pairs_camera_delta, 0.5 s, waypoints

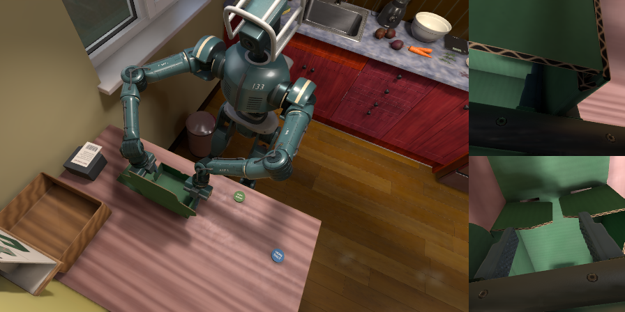R -360 93 1037, 1 57 82, 39 -76 53, 71. L -176 213 1054, -28 82 50, 90 41 -15, 11. Base. Camera 1047, 9 -52 -85

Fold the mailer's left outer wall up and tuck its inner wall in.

R: position x=+0 y=+2 z=+4 rotation rx=+0.7 ry=+0.3 rz=-0.2 grip=-1 | L: position x=+3 y=+17 z=+16 rotation rx=-2.0 ry=+0.2 rz=+0.2 grip=-1 | base forward=+0 left=+0 turn_left=+0.0
